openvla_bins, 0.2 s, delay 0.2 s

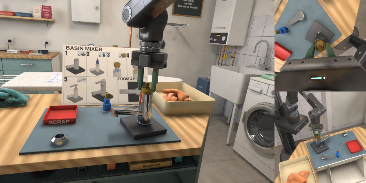R 33 -14 632, -6 95 29, 90 18 -40, 37. Camera 330, 6 -95 -29

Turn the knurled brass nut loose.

128 128 128 132 60 107 64
